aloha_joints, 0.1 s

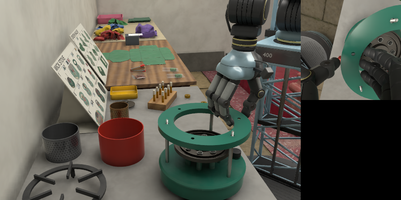R joints 0 25 6 121 -7 32 38, 612 45 187, 4 -2 -100, 89 -45 4, 42, tips 0 -36 175, 30 36 178, 0 29 177, -30 36 178. Torso joints 507. Base. Camera 1301 381 540, -66 -64 -39, -68 73 -3
[-0.004, 0.439, 0.103, 2.109, -0.120, 0.565, 0.663, 0.28, 0.000, -0.036, 0.175, 0.030, 0.036, 0.178, 0.000, 0.029, 0.177, -0.030, 0.036, 0.178, 0.507, 0.000, 0.000, 0.000]

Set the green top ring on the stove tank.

[-0.004, 0.433, 0.103, 2.109, -0.119, 0.570, 0.662, 0.28, 0.000, -0.037, 0.175, 0.030, 0.037, 0.178, 0.000, 0.030, 0.177, -0.030, 0.037, 0.178, 0.507, 0.000, 0.000, 0.000]
